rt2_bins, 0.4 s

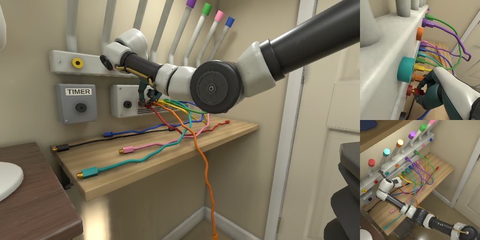R 644 -437 905, 42 -13 -90, -50 -86 -10, 3, tips 10 34 124, 16 59 126, 7 45 63, -11 43 56, -22 42 51. Base. Camera 258 113 979, 40 -90 -20, -91 -41 3

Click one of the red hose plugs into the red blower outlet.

0 128 129 129 123 119 122 255 128 127 129 128 129 128 128 128 128 128 128 128 128 128 128 128 128 128
